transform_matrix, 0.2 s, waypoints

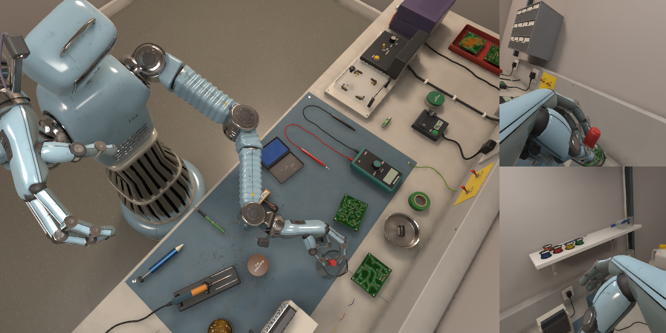R 460 -141 528, 48 57 -66, 73 -68 -5, 108, tips 16 23 126, 25 155 127, 7 155 127, -11 156 122, -28 156 103. L 824 110 113, 79 -36 -50, -51 -84 -19, 13, tips 16 -72 127, 26 -102 128, 6 -101 127, -10 -64 58, -22 -62 51. Camera 732 -122 968, -27 32 -91, 76 65 0
right matrix: 0.476 0.734 0.484 0.460 0.462 -0.677 0.572 -0.141 0.748 -0.049 -0.662 0.528; gripper: 0.108; thumb: 0.016 0.023 0.126; index: 0.025 0.155 0.127; middle: 0.007 0.155 0.127; ring: -0.011 0.156 0.122; little: -0.028 0.156 0.103
left matrix: 0.348 -0.509 0.787 0.824 -0.402 -0.840 -0.365 0.110 0.847 -0.189 -0.497 0.113; gripper: 0.013; thumb: 0.016 -0.072 0.127; index: 0.026 -0.102 0.128; middle: 0.006 -0.101 0.127; ring: -0.010 -0.064 0.058; little: -0.022 -0.062 0.051

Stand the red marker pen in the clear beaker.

right matrix: 0.477 0.734 0.484 0.460 0.462 -0.677 0.572 -0.141 0.748 -0.049 -0.662 0.528
left matrix: 0.350 -0.509 0.787 0.825 -0.402 -0.840 -0.365 0.110 0.846 -0.189 -0.498 0.113; gripper: 0.000; thumb: 0.017 -0.075 0.126; index: 0.025 -0.100 0.128; middle: 0.006 -0.099 0.127; little: -0.021 -0.062 0.051
